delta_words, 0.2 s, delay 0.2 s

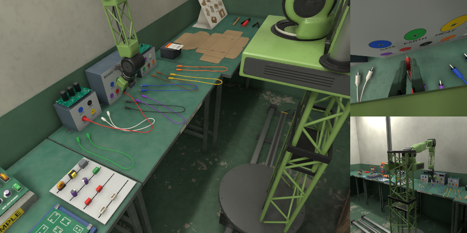R -334 740 1075, -44 87 24, 48 0 88, 12. Base. Camera 790, -3 65 76, 100 5 0

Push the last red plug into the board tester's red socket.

R left 14 away 7 close 12 B500500500
